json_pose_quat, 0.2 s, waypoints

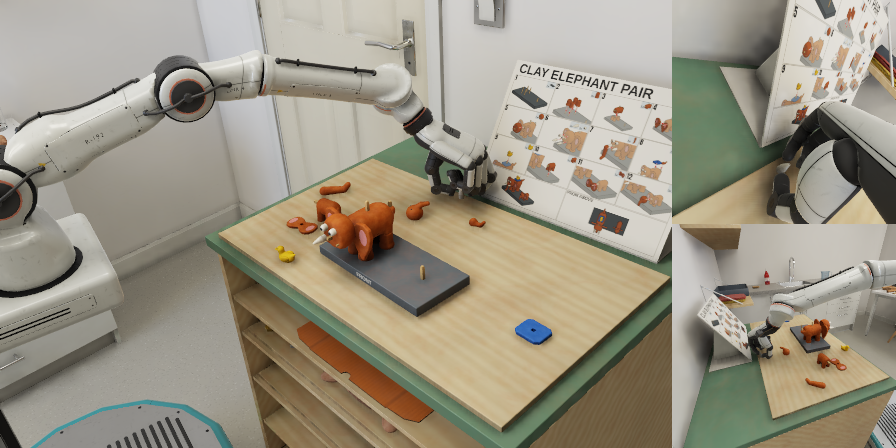R 906 -201 17, 0 -1 -100, 70 -72 1, 10, tips 24 44 154, 25 89 157, 9 61 105, -14 57 93, -30 55 85. Base. Camera 111 -1172 730, 38 77 -52, 86 -50 -11
{"arm": {"position": [0.906, -0.201, 0.017], "rotation": [0.003, 0.926, 0.377, 0.001], "gripper": 0.010, "thumb": [0.024, 0.044, 0.154], "index": [0.025, 0.089, 0.157], "middle": [0.009, 0.061, 0.105], "ring": [-0.014, 0.057, 0.093], "little": [-0.030, 0.055, 0.085]}, "base": [0.000, 0.000, 0.000]}

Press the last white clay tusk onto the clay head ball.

{"arm": {"position": [0.906, -0.202, 0.016], "rotation": [-0.001, 0.924, 0.382, 0.004], "middle": [0.009, 0.062, 0.104], "little": [-0.030, 0.055, 0.084]}}
